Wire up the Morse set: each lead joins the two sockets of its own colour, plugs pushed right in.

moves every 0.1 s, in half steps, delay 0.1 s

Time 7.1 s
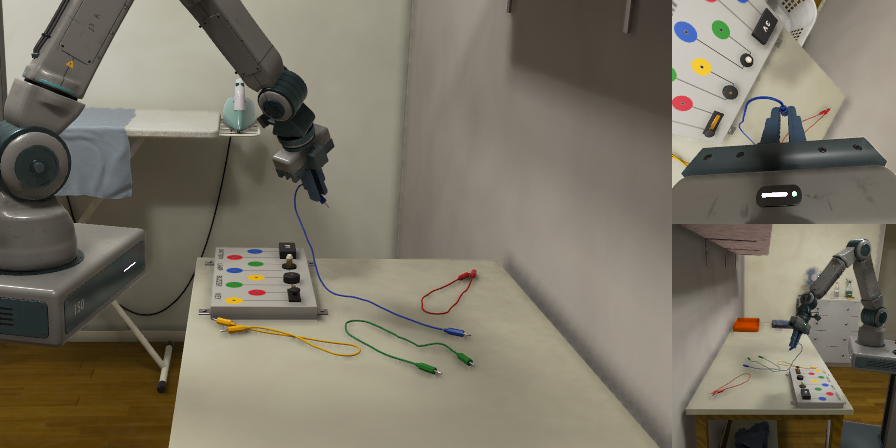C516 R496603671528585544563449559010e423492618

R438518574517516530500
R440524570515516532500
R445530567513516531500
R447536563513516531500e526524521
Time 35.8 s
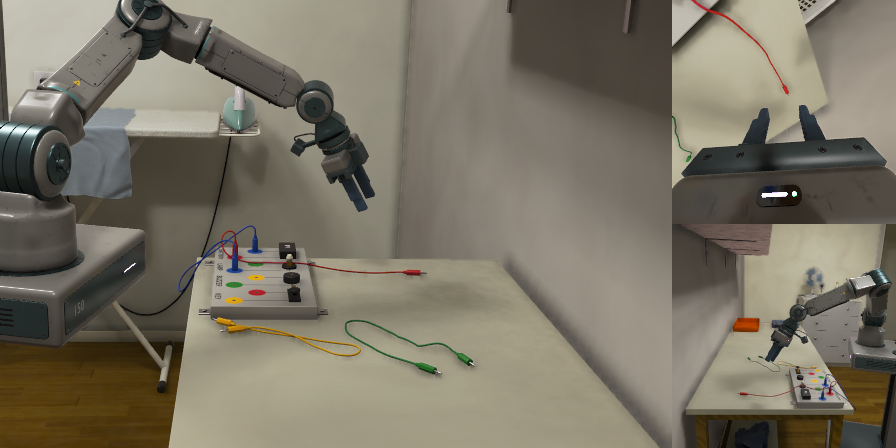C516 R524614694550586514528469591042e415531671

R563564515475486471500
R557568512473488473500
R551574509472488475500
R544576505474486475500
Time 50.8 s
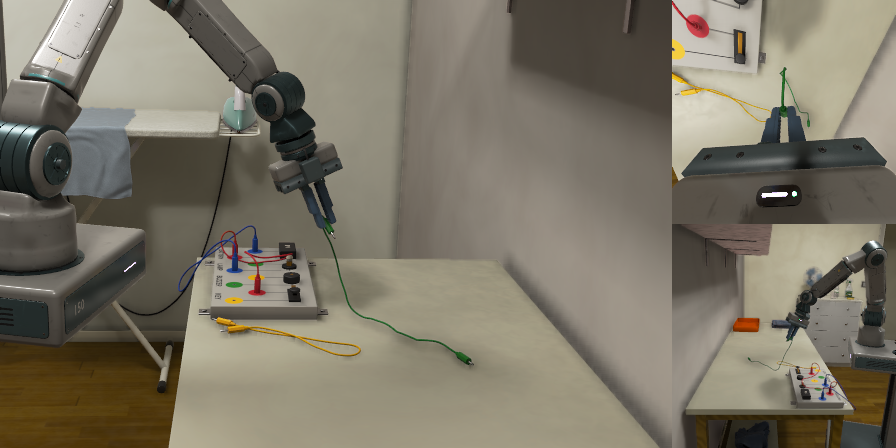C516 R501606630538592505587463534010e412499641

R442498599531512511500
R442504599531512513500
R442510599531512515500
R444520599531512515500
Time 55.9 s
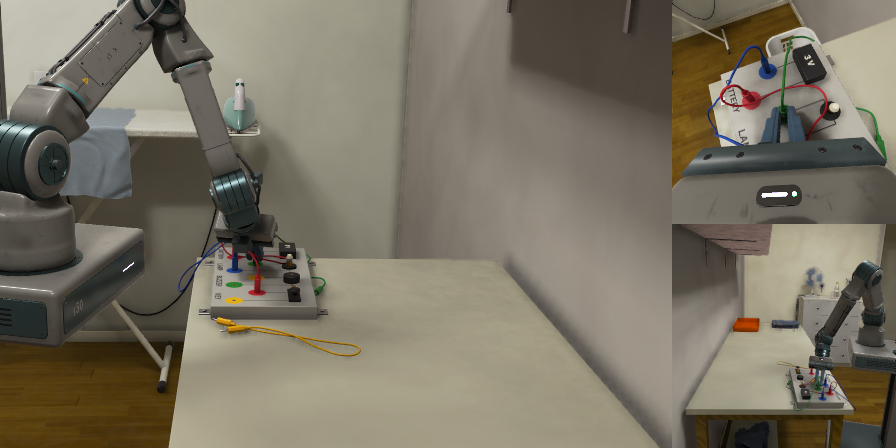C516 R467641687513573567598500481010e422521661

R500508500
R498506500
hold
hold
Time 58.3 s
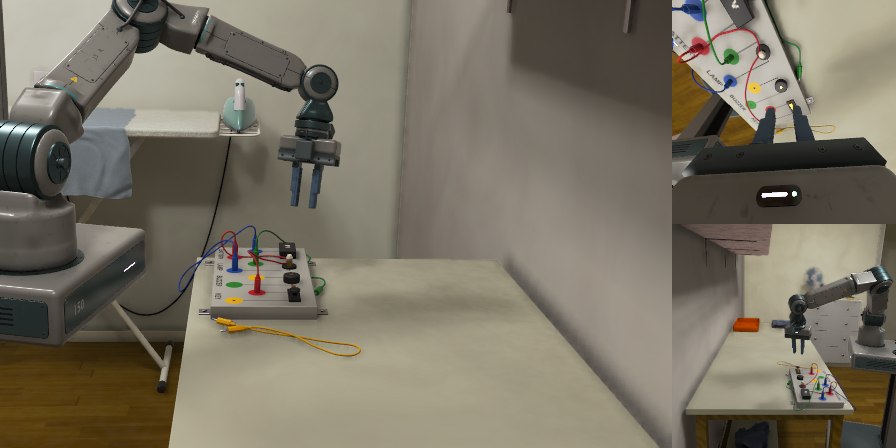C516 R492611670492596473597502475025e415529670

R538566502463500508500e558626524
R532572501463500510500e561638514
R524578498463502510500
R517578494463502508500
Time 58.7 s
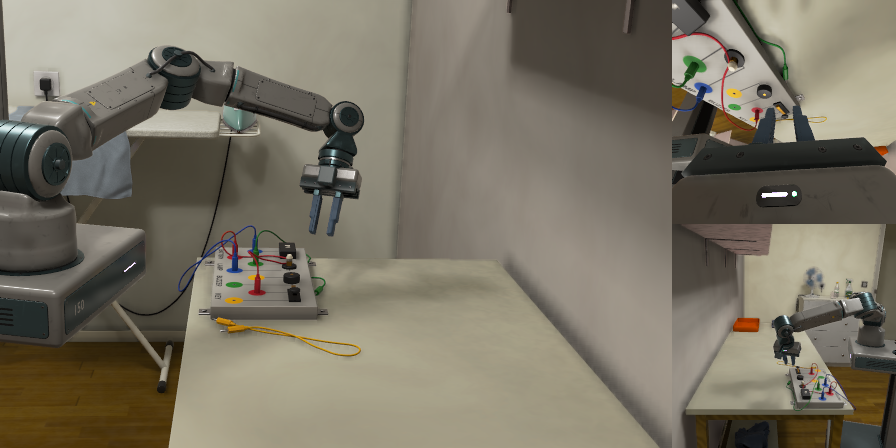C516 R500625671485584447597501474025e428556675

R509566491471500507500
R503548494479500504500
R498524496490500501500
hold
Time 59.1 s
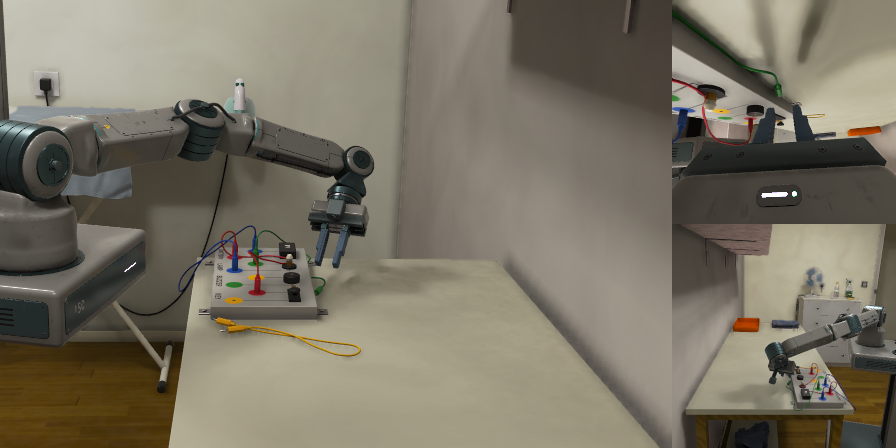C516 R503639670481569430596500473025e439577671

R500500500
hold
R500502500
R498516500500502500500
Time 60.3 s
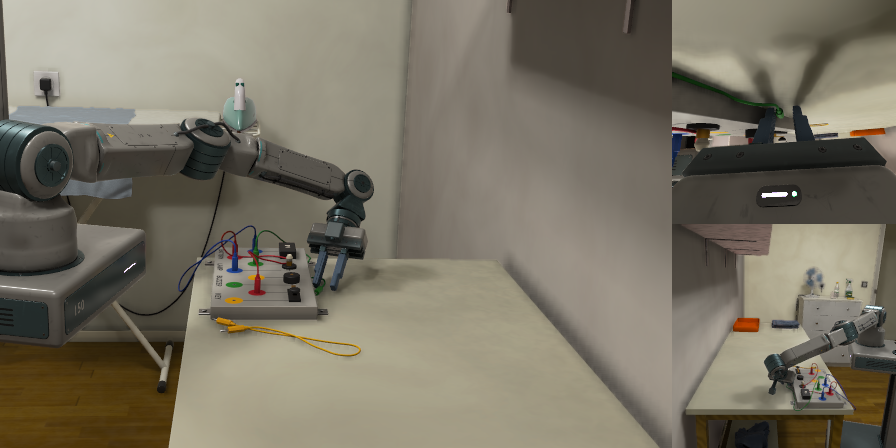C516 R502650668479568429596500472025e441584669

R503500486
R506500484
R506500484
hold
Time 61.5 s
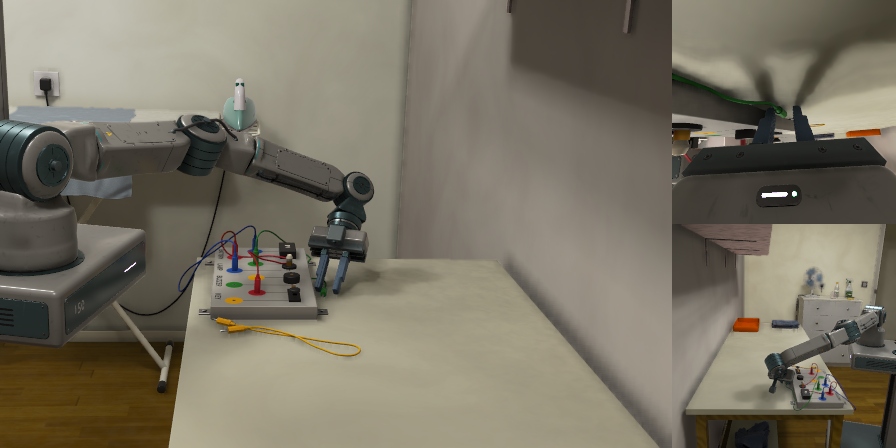C516 R503650664483568429597500476025e439583671

R498502498500496500500
hold
hold
hold
R496482498506500499500
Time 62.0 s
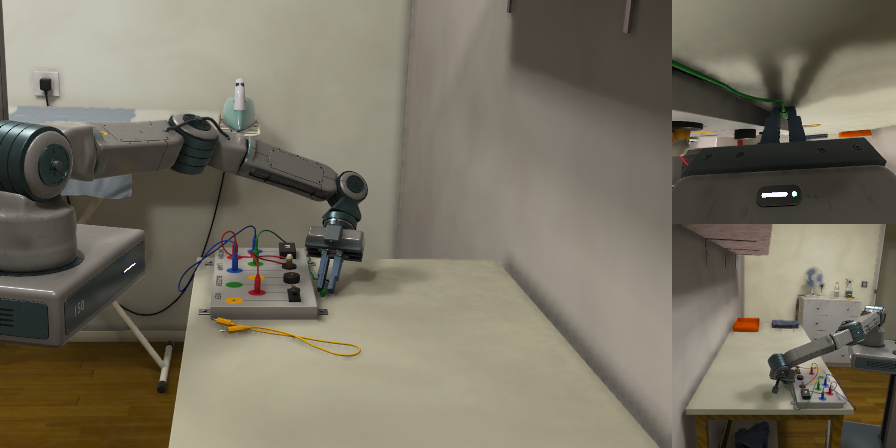C516 R503650664485568428598500480010e435583673

R490456499514498497500
R478424500522498496500
R468406499528498497500
R462400496533498495500
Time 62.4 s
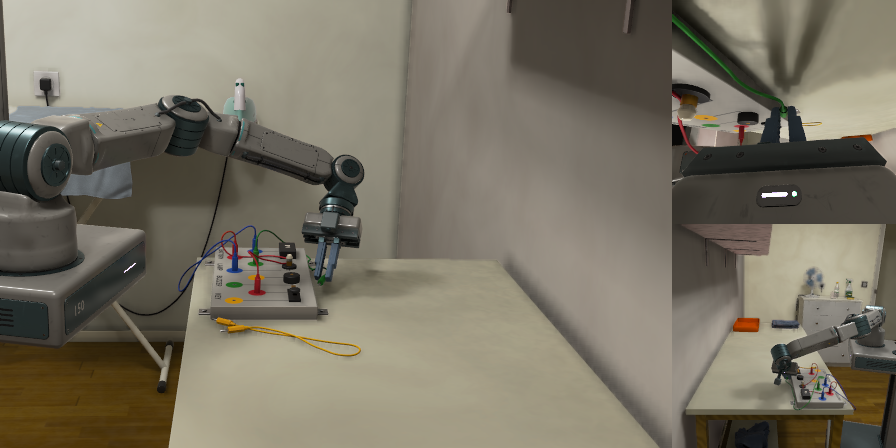C516 R500641664487575435598501481010e428572677

R458402494537498496500
R453412491539498496500
R451420489539498494500
R451432489537498494500
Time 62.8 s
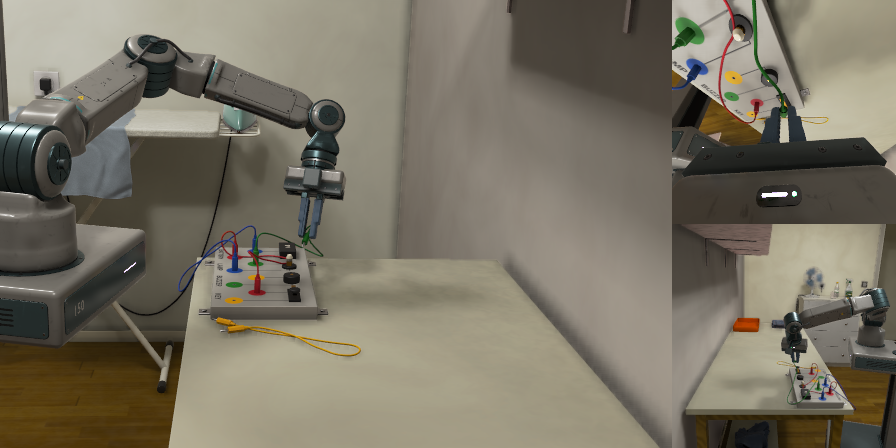C516 R492621663491590457599502483010e414544678

R451444487537498496500
R451458485539496496500
R449470485539496496500
R451482485539498496500
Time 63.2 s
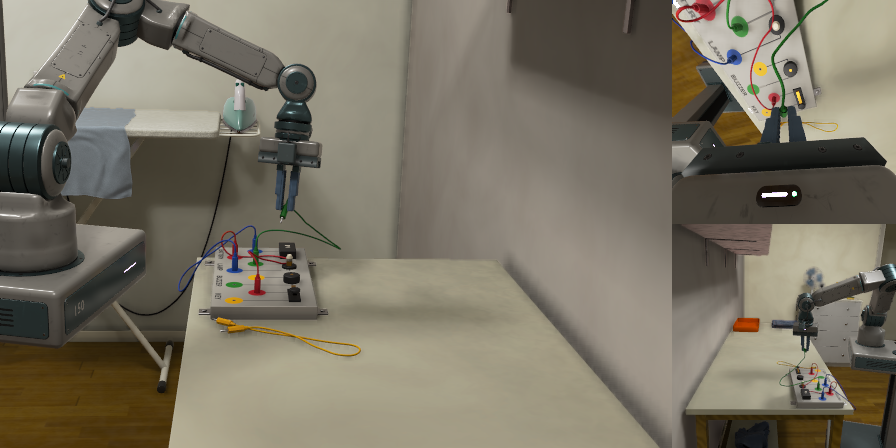C516 R481609660495599484599503486010e402521668

R453492487539498496500
R455504487539498494500
R457516488539496494500
R463528488539496496500e523454436
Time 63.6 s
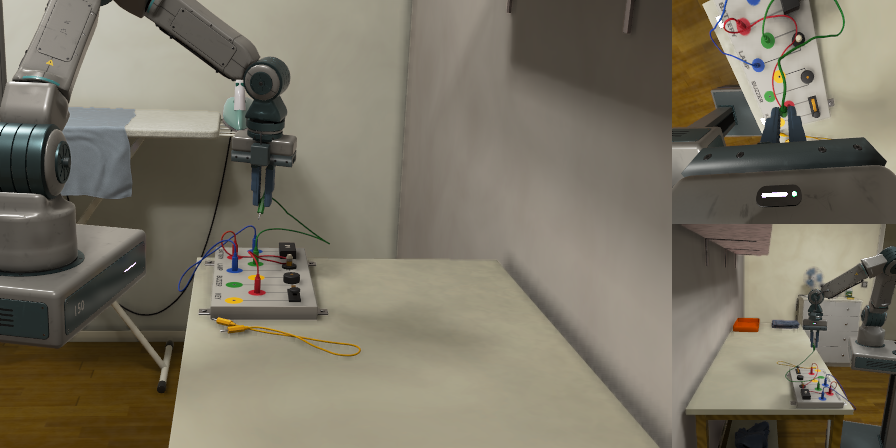C516 R471607657499599513599503489010e396504653

R467538491541496496500e539470450
R471550493541498494500e558490468
R474560495539498494500e575516494
R482574498539496494500e598550524
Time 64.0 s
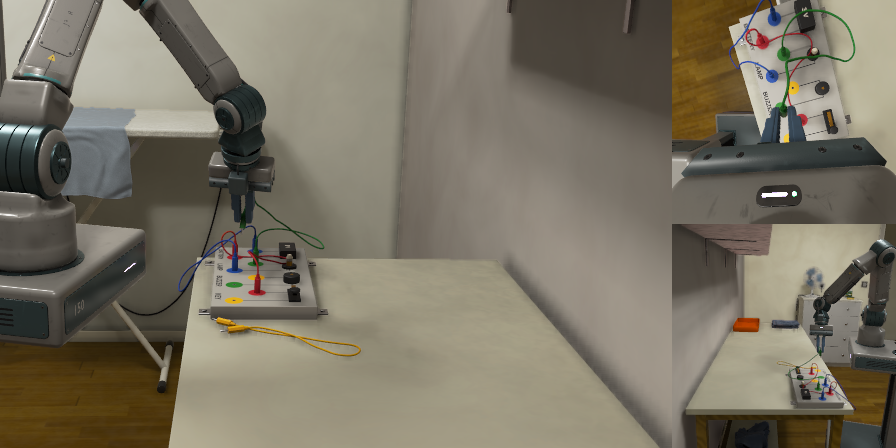C516 R463615654501591542600502492010e404497642

R488580501539496494500e614580542
R496570502533498495500e605584537
R498552500522500496500e580572524
R498528500512500497500
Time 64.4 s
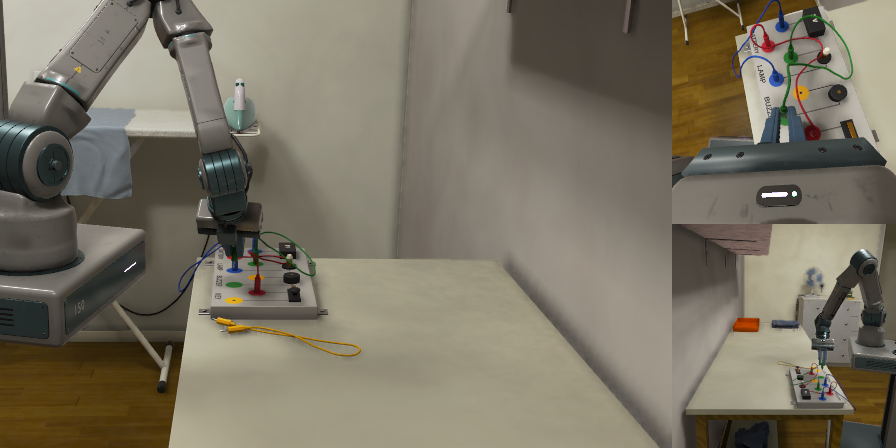C516 R460631654503577564600501494010e426511649

R500510500
hold
hold
R500508498
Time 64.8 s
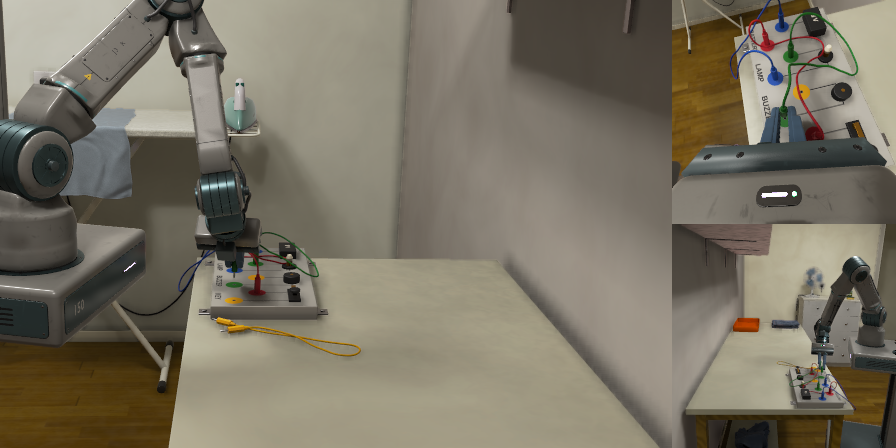C516 R460635654504573568600500494010e432516651

R500516498
R502518498
R502512500
R500510500
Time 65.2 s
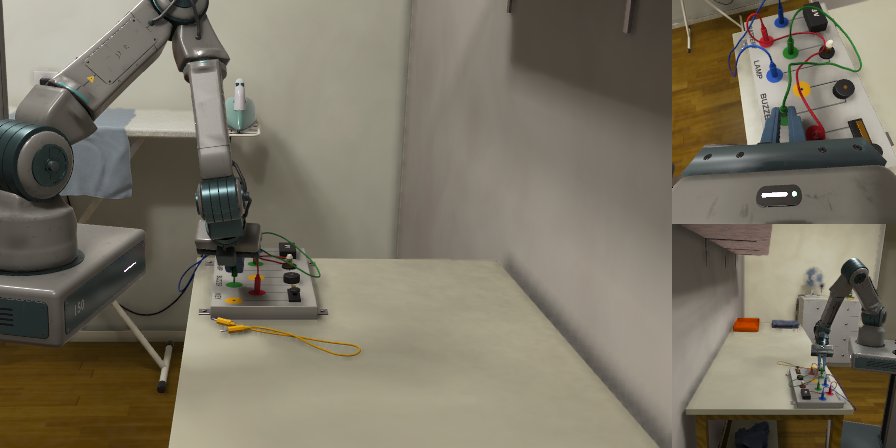C516 R460637654504573568600500494010e434519652

R498512500
hold
R500504500
hold
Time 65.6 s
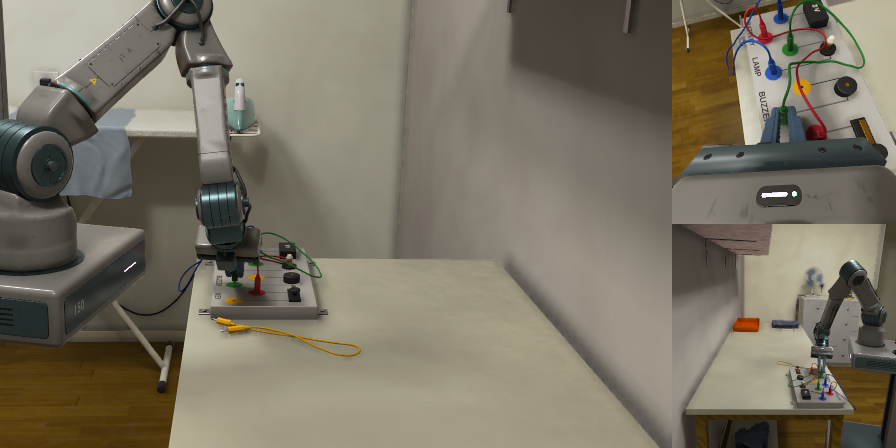C516 R460639654504573568600500494010e435521652

hold
R500514500
R500526500
R500530502e512532517
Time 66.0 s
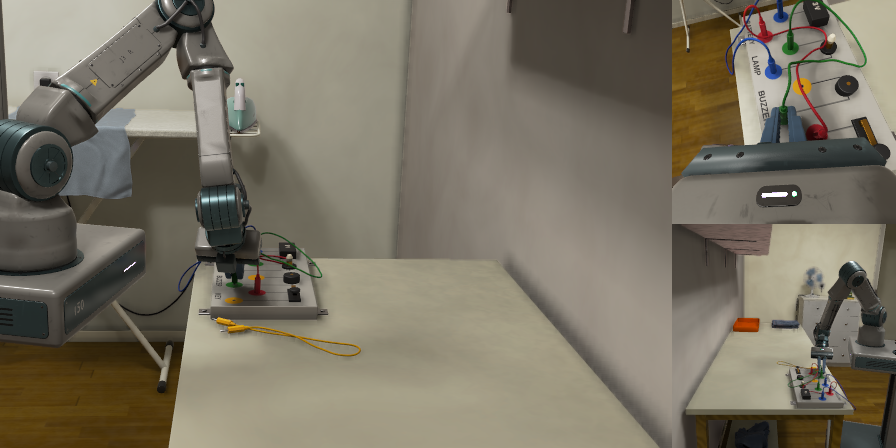C516 R460640654504573568600500494010e436522652

R502532502
R502530502
hold
R504502502500500500500
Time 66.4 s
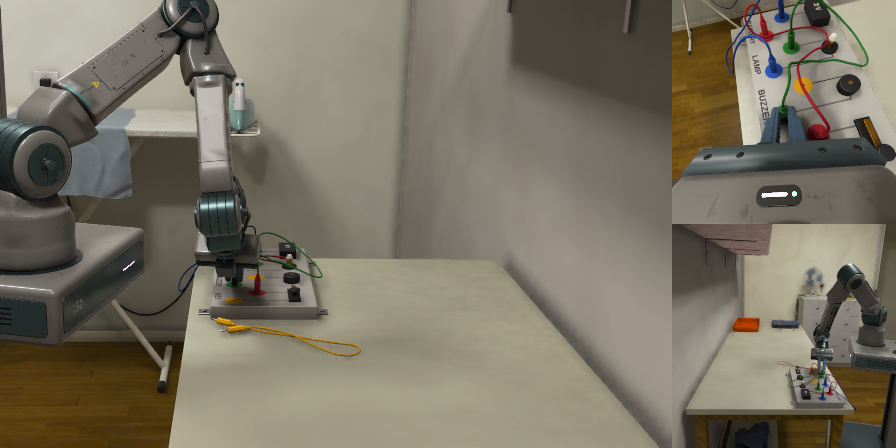C516 R460641654504571570600499495010e438525653

hold
hold
hold
hold
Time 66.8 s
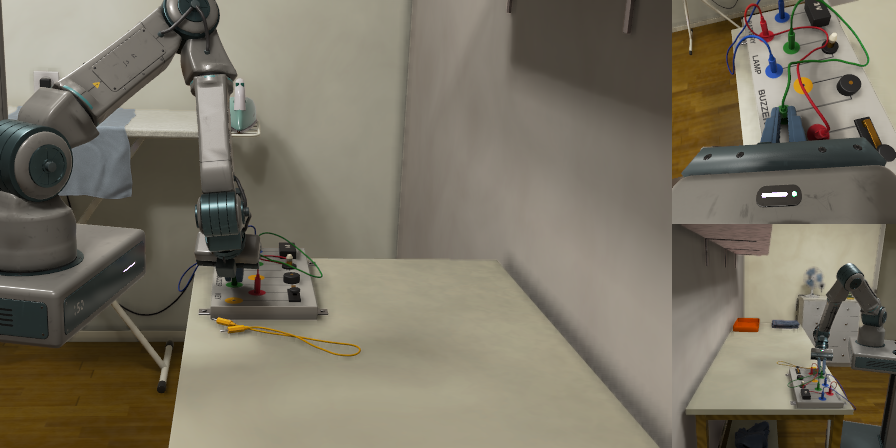C516 R460641654504571570600500495010e438524653

R502502500
R502500500500500500515
hold
hold
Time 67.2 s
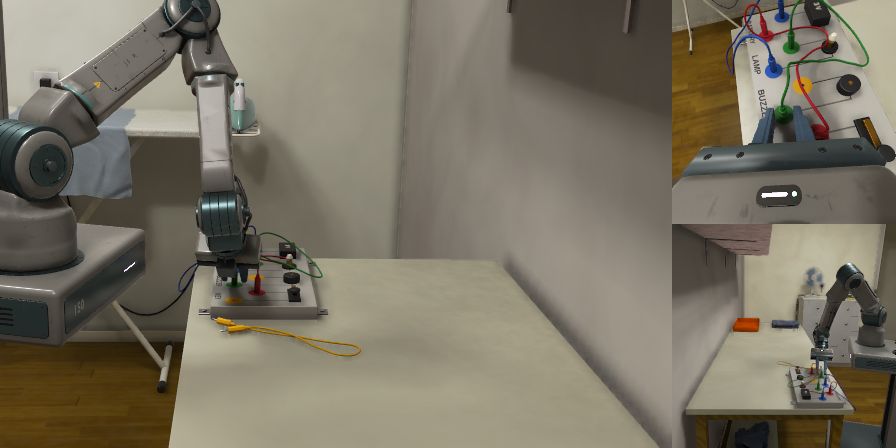C516 R460641654503571570600500495025e438524653

hold
R498498498498502502500
R499484488495508510500
R498468478494514519500e484462482
R499458470493518527500e483456472
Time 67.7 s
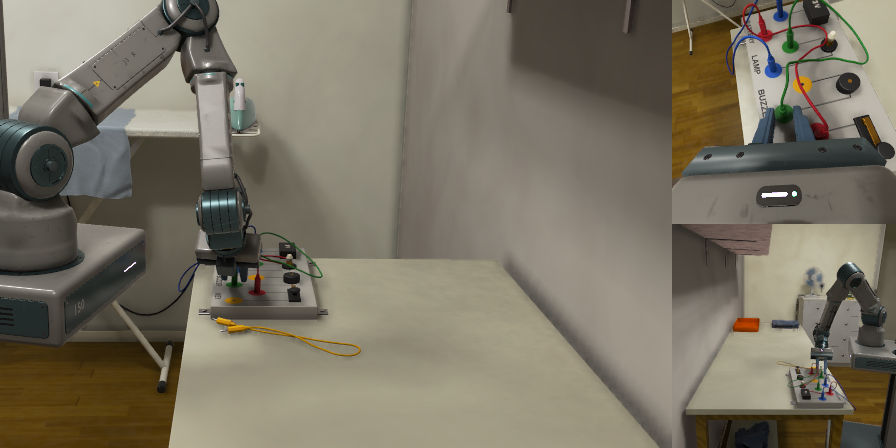C516 R460640653503573569600503493025e437522652

R499458468495520532500e490456465
R499460466497520534500e494462463
R499462466497520534500e493470469
R501468466495520534500
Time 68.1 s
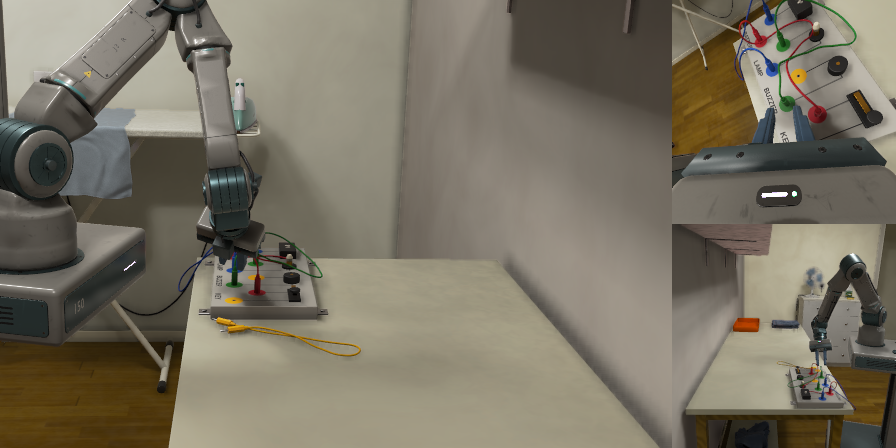C516 R460631646496575566595524478025e435513645

R501472468493520533500
R501476470491520533500
R501480470491522533500
R505484470491522533500
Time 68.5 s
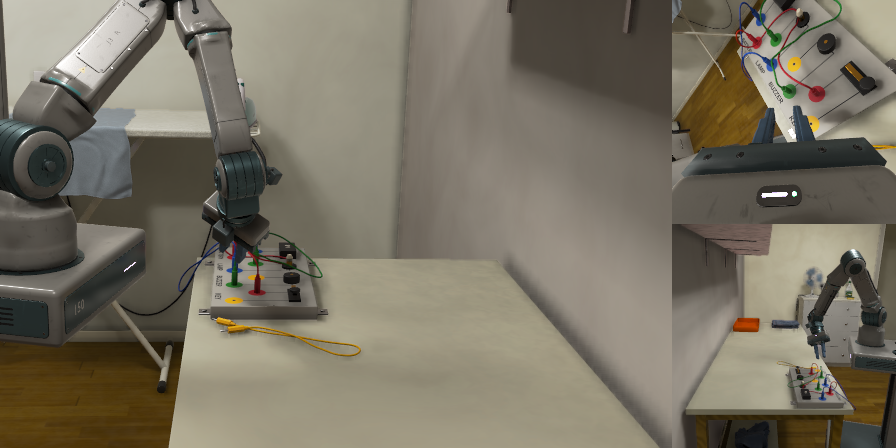C516 R460625639487577563581544462025e434509640

R505488472491520531500e512508501
R505492474489520531500
R505494474487520533500
R505498474487520531500
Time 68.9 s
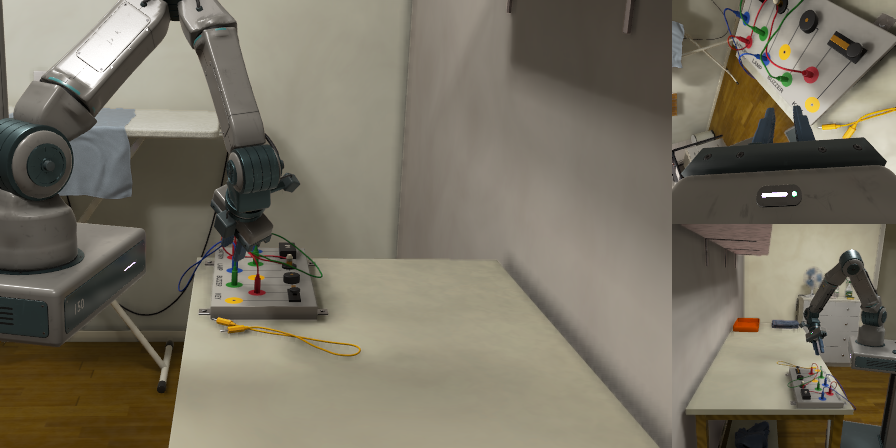C516 R461622633479577560562558447025e436509639

R504500476487520531500
R504504478485520531500
R506506479485520531500
R504508478485520529500
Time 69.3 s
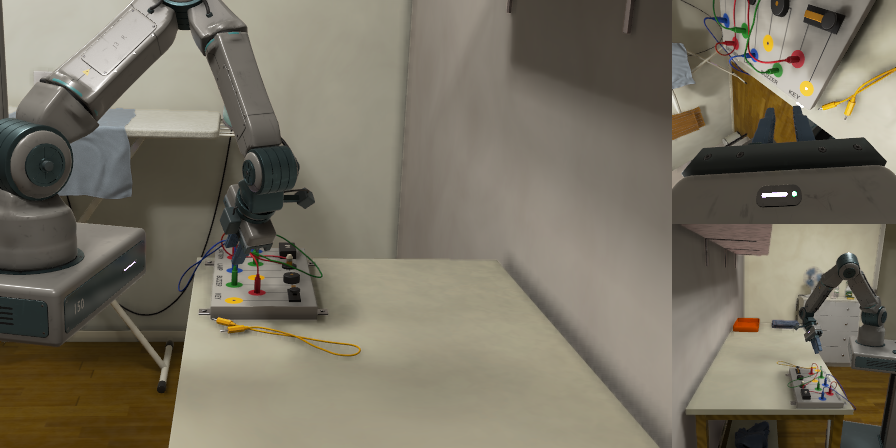C516 R462622628470578555538563433025e440513640

R504510480483520528500
R504514482481520528500e520538518
R506516484481520528500
R504516484481520528500
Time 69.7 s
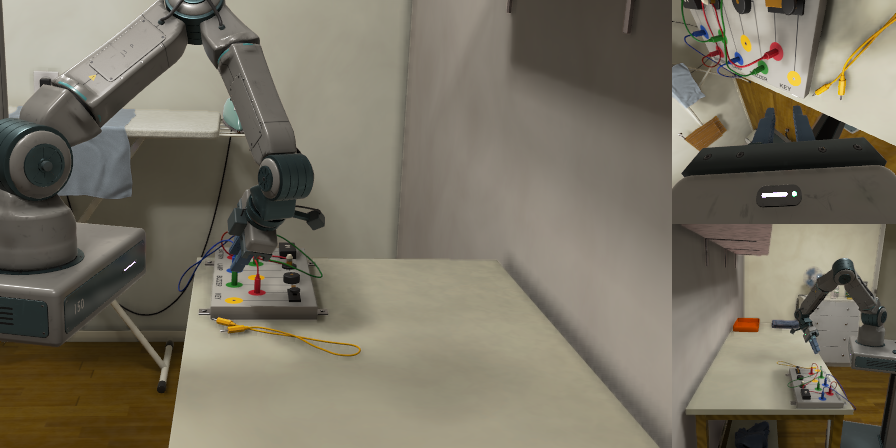C516 R463624624461577551514559421025e444520643

R502518484481520526500
R501520486479520526500
R503522490477520526500
R501524490477520526500
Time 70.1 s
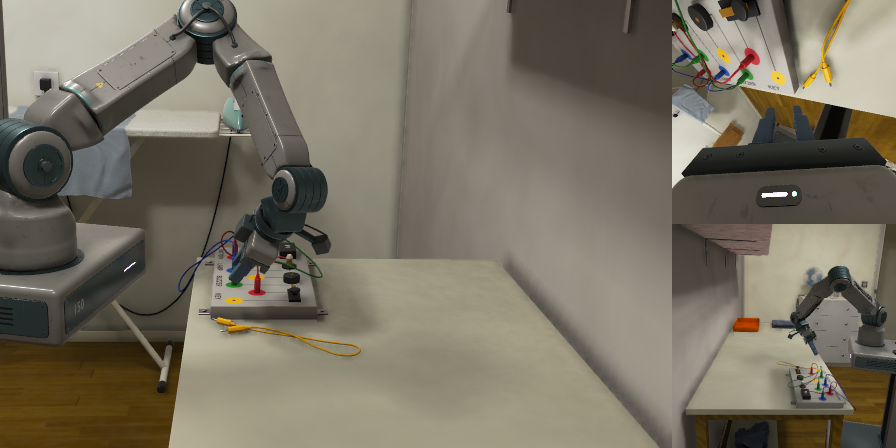C516 R464628621453575546490547412025e449528645

R499524492477520524500
R499526492475520524500
R499526494475520524500
R496528496476520522500
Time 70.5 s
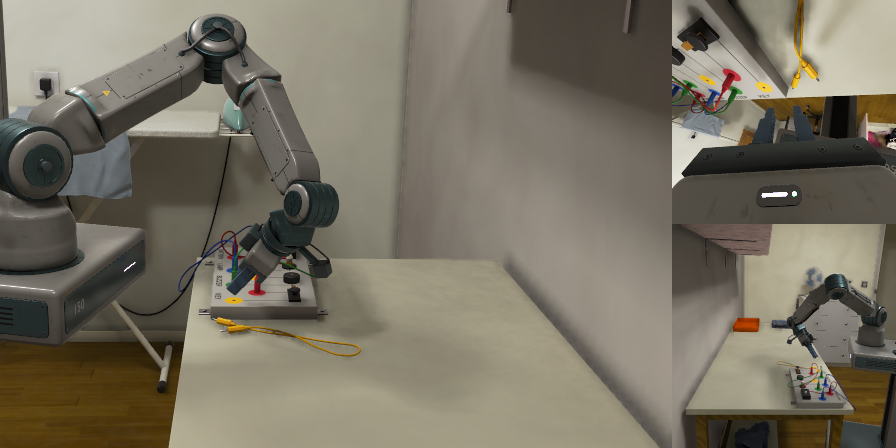C516 R464633619446574540469527409025e452537648

R496528498476520520500
R494526499478516518500e502540520
R496520500482512514500e500536518
R496512500489508507500
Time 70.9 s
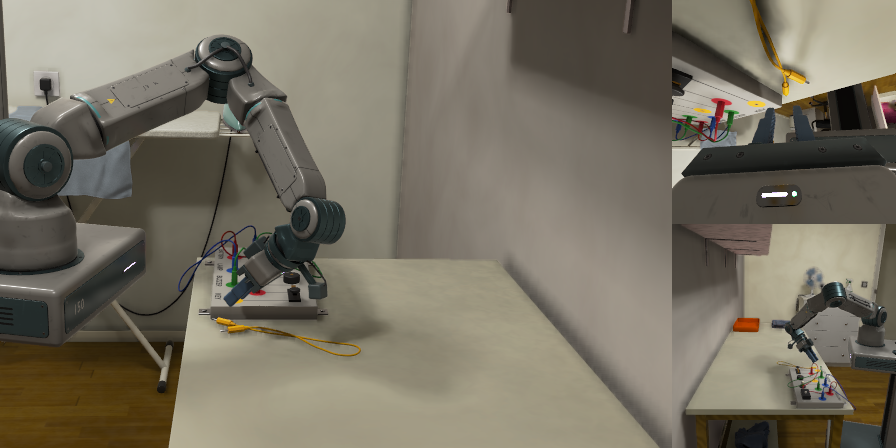C516 R463639618440572536454505411025e454546652

hold
hold
hold
R494518503500498500494
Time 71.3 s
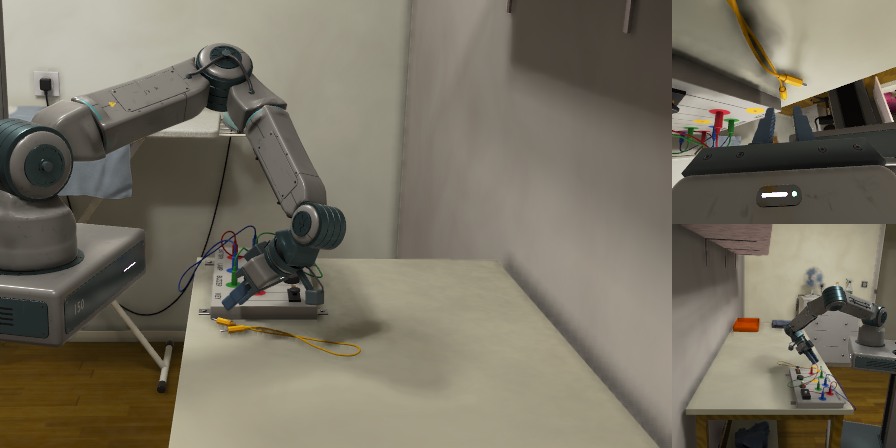C516 R463641618439571534451500413025e454548653

R487536507502496500500
R487538507
R491530505500498500500
R494520503
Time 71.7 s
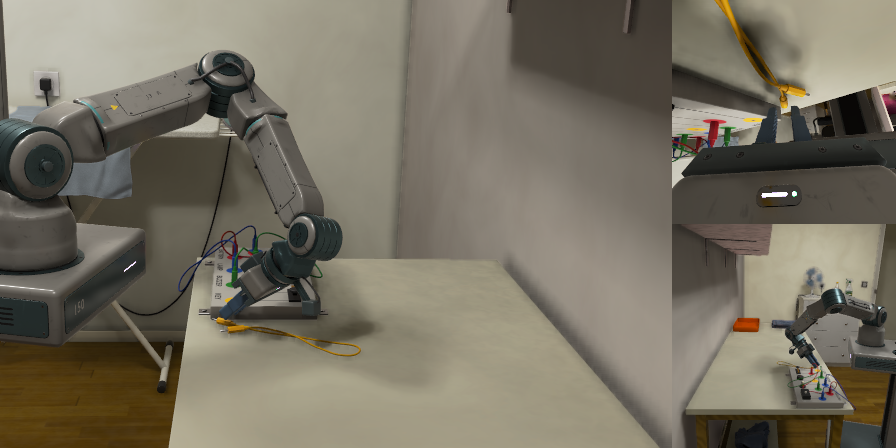C516 R461646619438571534452500412019e454552654

R496516504
R498510500
R500506500
R500502500
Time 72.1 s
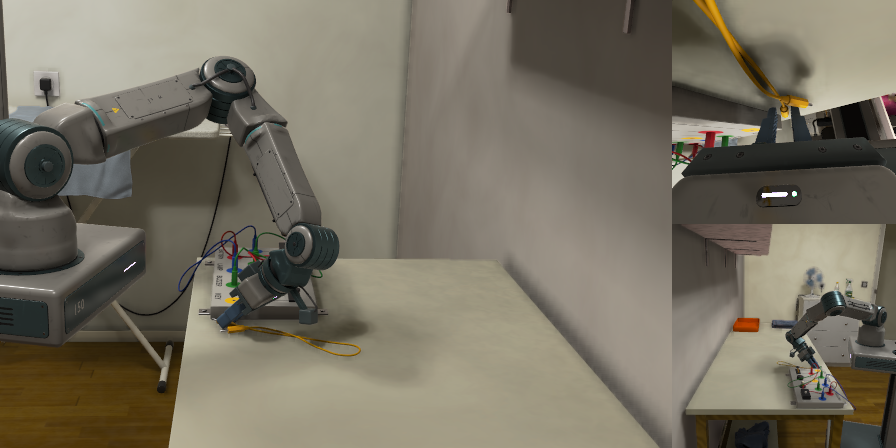C516 R460650620438571533453500412019e454554654

R500502500500500500481
hold
hold
hold
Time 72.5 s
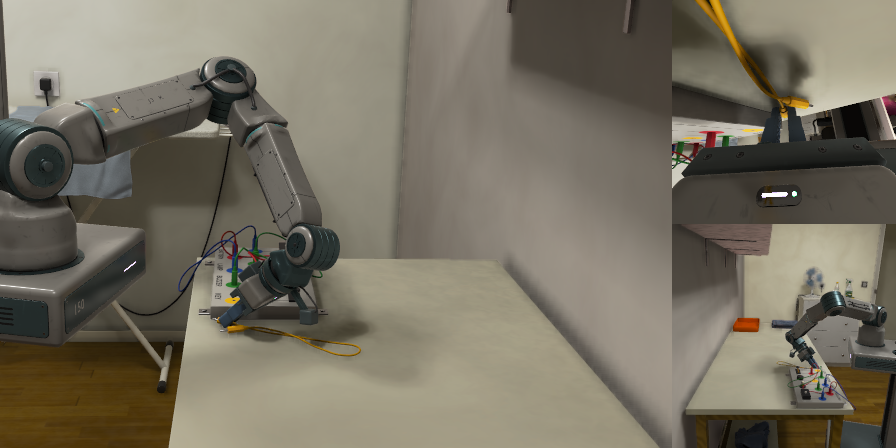C516 R460650620438571533453500412010e455554654

hold
hold
hold
hold
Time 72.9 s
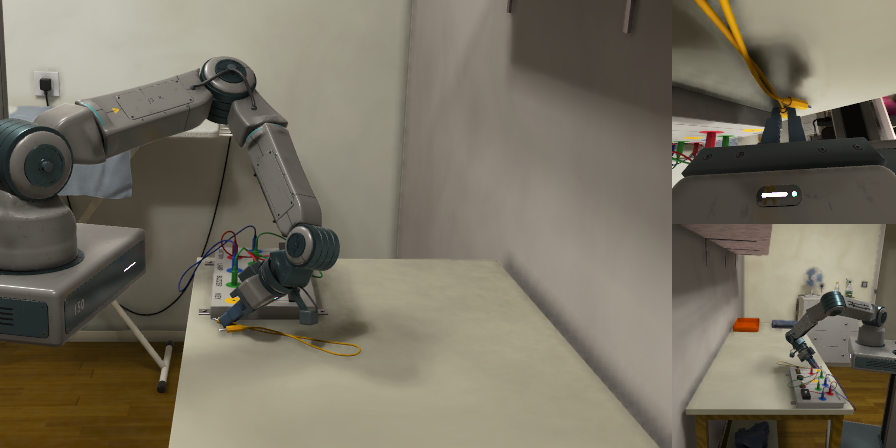C516 R460650620438571534453500412010e455554654

hold
hold
R498500498
R500486502504496496500
